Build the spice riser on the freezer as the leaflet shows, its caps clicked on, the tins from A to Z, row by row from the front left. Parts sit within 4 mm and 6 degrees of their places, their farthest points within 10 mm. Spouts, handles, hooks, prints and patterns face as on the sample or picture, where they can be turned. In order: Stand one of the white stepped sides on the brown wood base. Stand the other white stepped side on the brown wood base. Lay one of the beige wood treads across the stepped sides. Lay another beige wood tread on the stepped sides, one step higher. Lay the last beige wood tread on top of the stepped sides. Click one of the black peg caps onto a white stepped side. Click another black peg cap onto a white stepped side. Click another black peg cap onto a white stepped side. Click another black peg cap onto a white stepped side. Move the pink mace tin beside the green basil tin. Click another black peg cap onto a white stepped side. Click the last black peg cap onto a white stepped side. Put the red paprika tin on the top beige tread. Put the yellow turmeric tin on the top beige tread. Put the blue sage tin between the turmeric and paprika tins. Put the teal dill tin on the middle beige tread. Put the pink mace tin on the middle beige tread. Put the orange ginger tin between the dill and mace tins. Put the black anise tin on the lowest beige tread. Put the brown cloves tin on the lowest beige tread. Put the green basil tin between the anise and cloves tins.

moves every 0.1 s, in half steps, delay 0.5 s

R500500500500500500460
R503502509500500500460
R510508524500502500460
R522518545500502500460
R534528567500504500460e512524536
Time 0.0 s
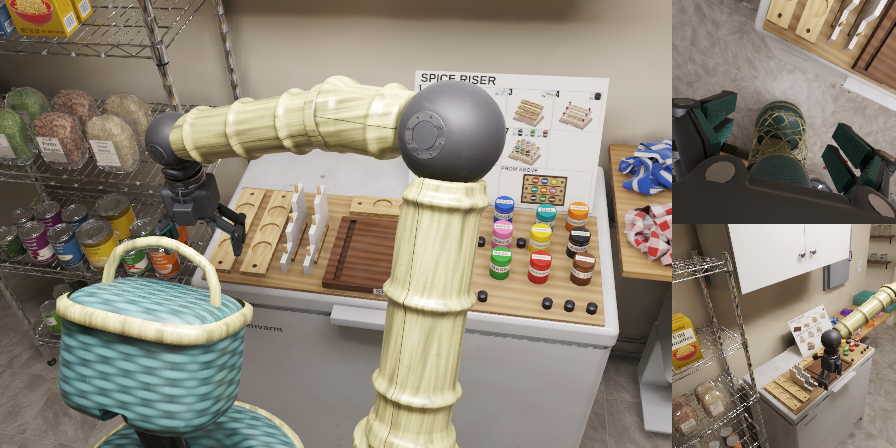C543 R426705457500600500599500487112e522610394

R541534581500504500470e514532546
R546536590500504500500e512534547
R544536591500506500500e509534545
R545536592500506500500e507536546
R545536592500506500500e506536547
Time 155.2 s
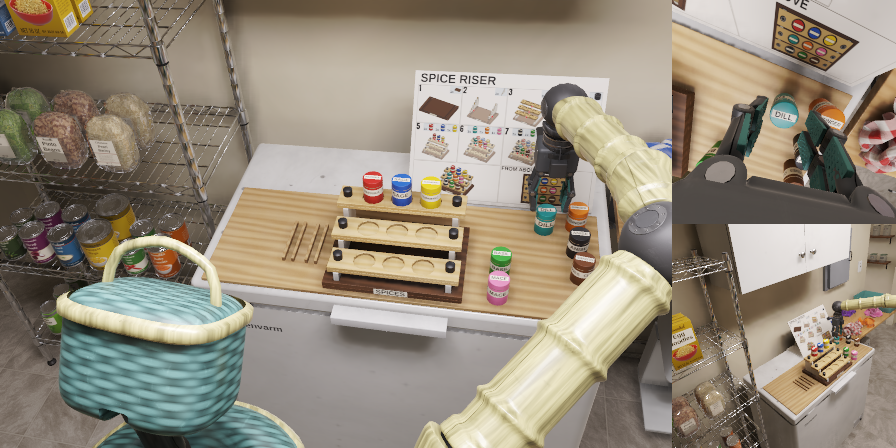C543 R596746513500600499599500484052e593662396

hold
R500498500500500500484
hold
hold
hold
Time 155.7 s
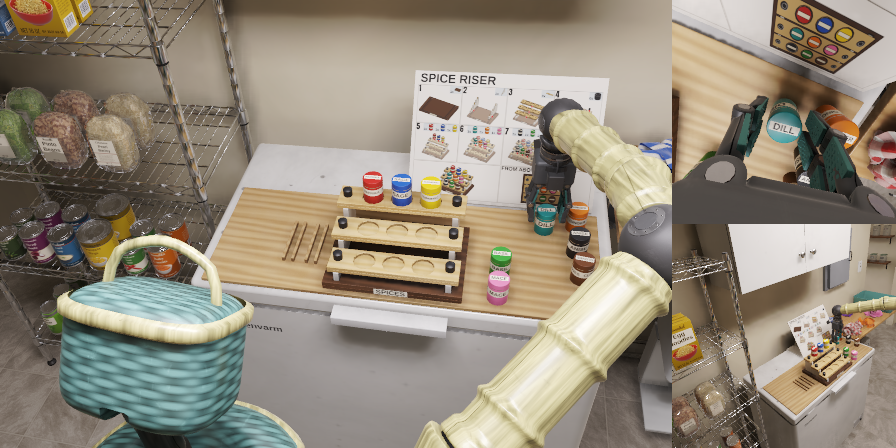C543 R596752513500600500599499484052e594664397

R497496499
R497482499
R497460499
R497432499e497482491
R494410500e492476488
R482402498e485466488
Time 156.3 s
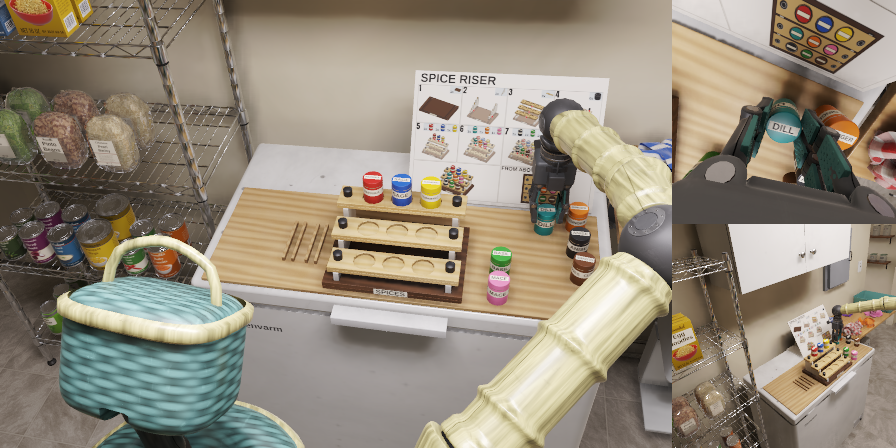C543 R596752513500600500599500484039e594664397

R467400497e480460490
R449406492498502501500e477458489
R433416491e475458490
R421428491500502500500e473458490
R414436490e472460493
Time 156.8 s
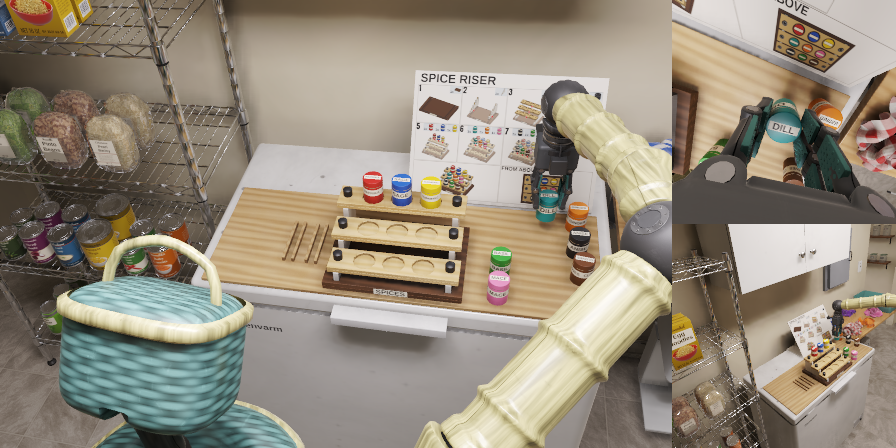C543 R595737513500600500599500484039e592658394

R409444487500502500500e472462493
R407450488e471462495
R402456487498504501500e470464498
R401460488
R398466487
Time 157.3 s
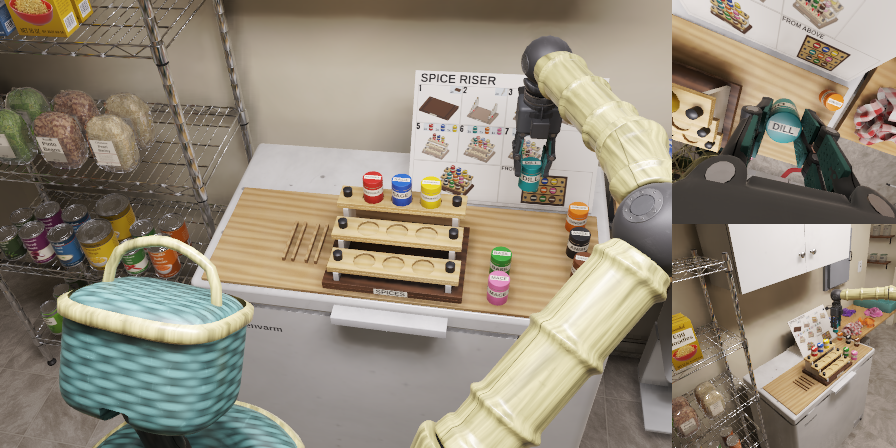C543 R577713511500600500598500483039e585647391

R396470487501502502500e465470502
R396476487e465474504
R398484487500502500500e462472507
R394490488500504500500e461472509
R394496486e460476512
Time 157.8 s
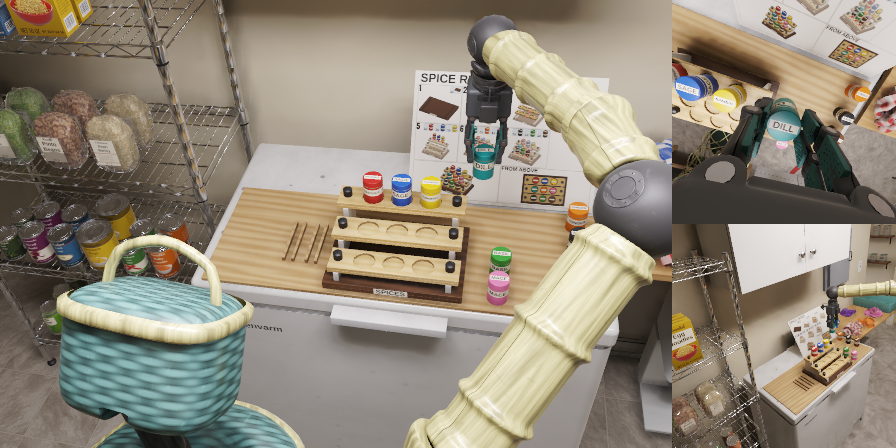C543 R550701508501600499598499480039e576636391

R395508485499502503500e458480514
R398522487499502503500e460484518
R408542490e465490523
R421562491500502500500e471496527
R449580492e484508527
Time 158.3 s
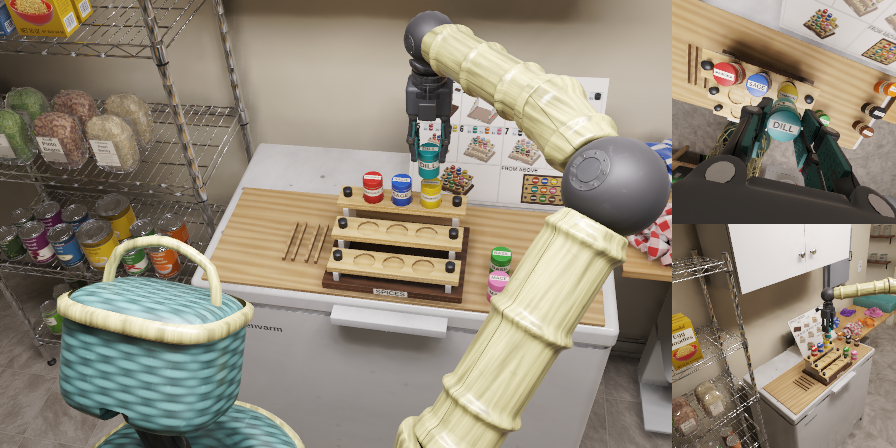C543 R525697505501600500597499478039e565629393

R473592497e497518527
R493586498e506522523
R500568500e507518519
R499544498
R500524500
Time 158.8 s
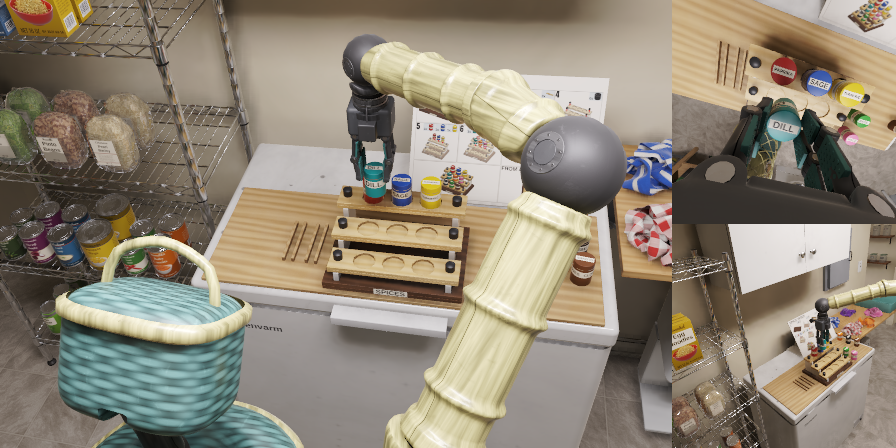C543 R501708502501600500597499476039e556626399

R500510500
hold
hold
hold
R500502500
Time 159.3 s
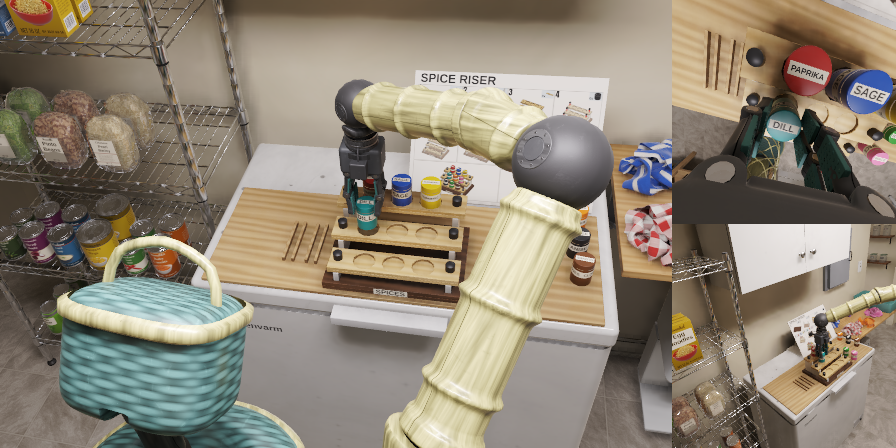C543 R499726501500600499597500476039e557630404

R503506501
R503510501
R500510500
R500510500500502500500
R500510500
R500508500
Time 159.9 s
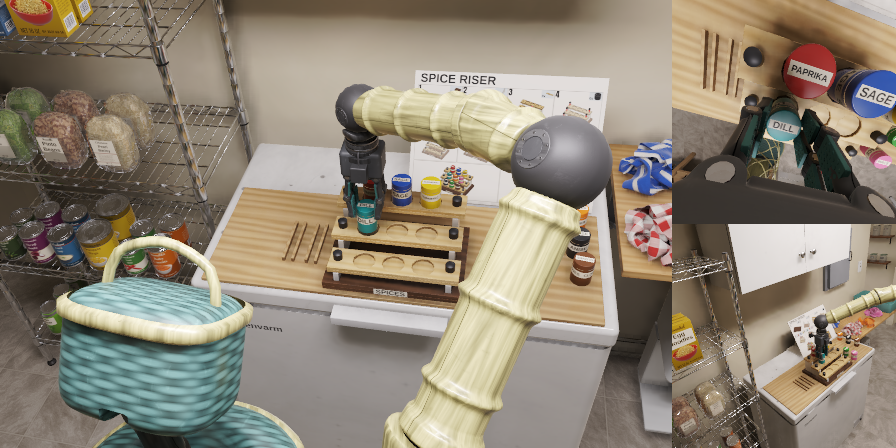C543 R499728502500600500597500476039e557631404

hold
R498500501
hold
hold
hold
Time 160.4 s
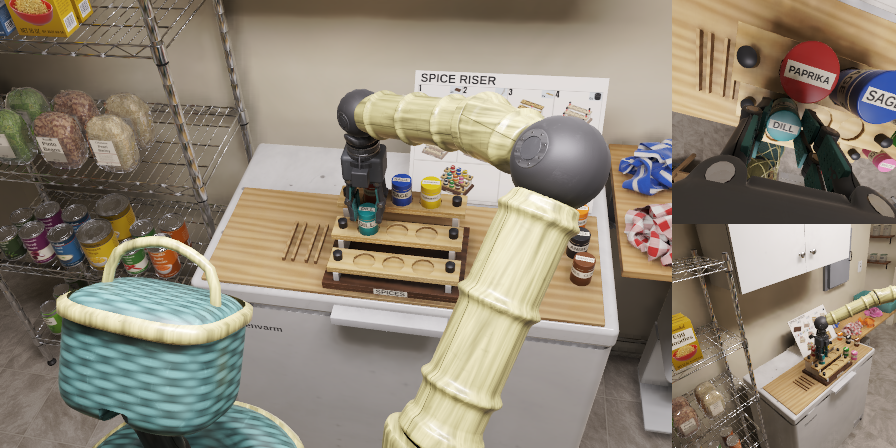C543 R499730502500600500597500475039e557631405

hold
hold
R499500498500500500510
R499500498500500500507
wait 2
R498490501
R498476501
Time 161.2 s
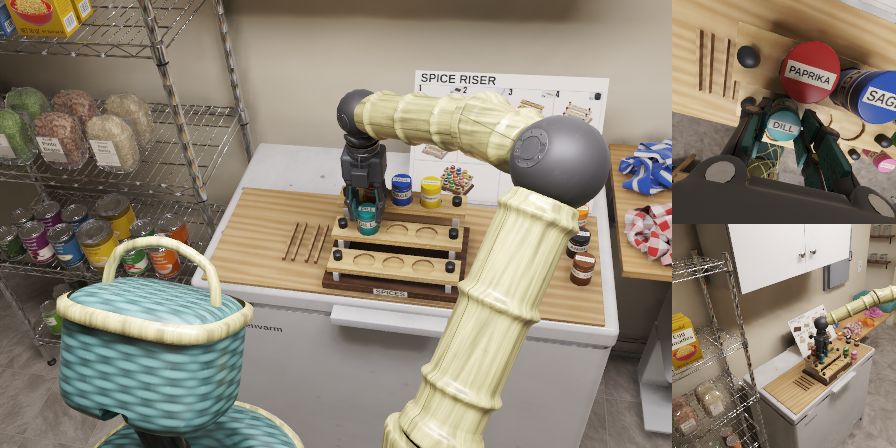C543 R499730502500600500597500475039e556631405

R503458497
R512446492
R532450483500500500509e527492463
R560470466
R582492455
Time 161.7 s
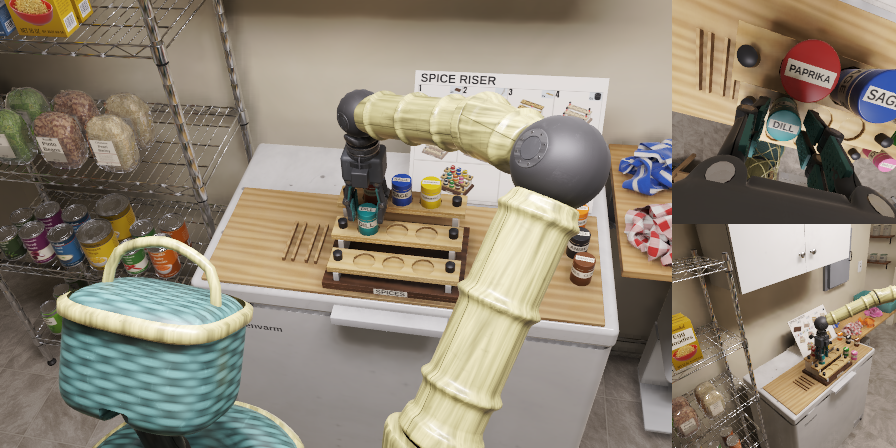C543 R499729502500600500597500475047e556630404

R587508451e568512440
R587516451500498500500
R587524453
R587530451e561526445
R583532452e561532445
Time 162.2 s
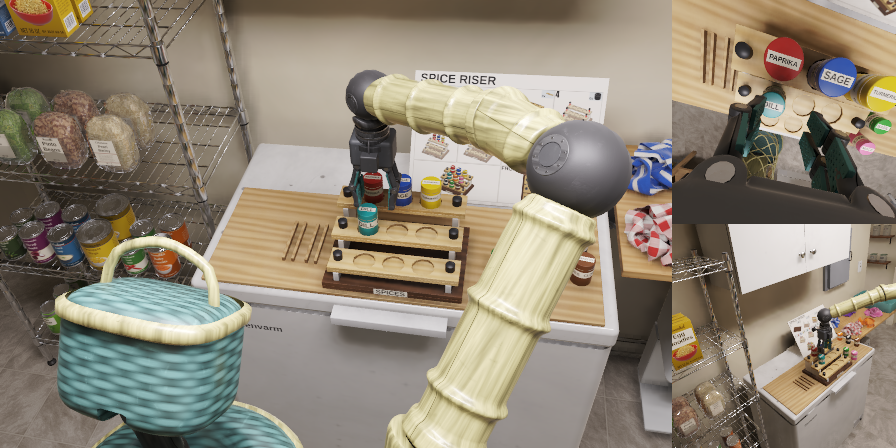C543 R509719496500600500597500475056e565628392

R583536452e558532446
R584538454e555534445
R580542455e552536448
R578546456e550540449
R569546461
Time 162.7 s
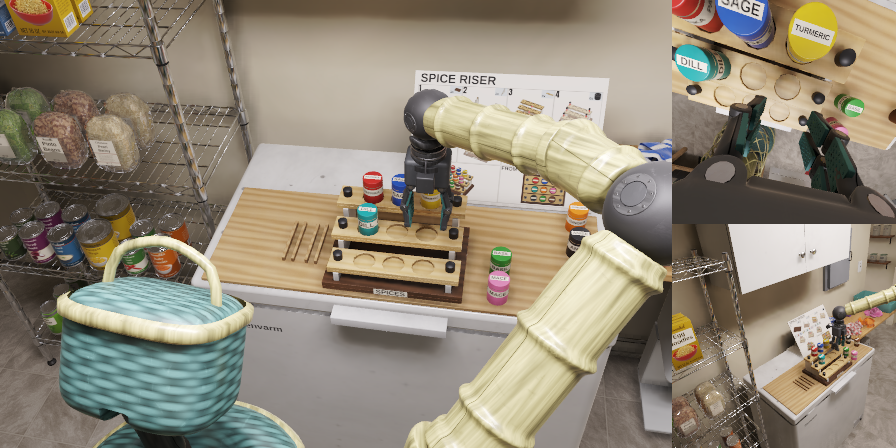C543 R532725483499600500597501476055e583635376

R555542468
R535534479
R518524490
R507514495
R499504498500498500500
